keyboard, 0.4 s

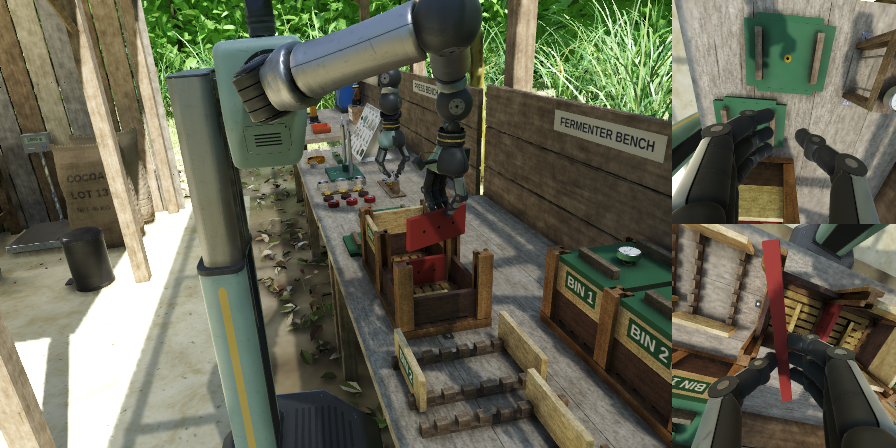R 216 397 1027, -8 100 2, -54 -6 84, 7, tips 0 -14 144, 23 11 147, 0 11 147, -23 11 146. L 159 472 1610, 0 100 1, 99 0 16, 24, tips 0 22 145, 23 -20 147, 0 -20 147, -23 -20 147. Base. Camera 690, -3 38 93, 100 8 0

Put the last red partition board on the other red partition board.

R> a15 w91 k1 e15 j1 x7 L> w1 x1
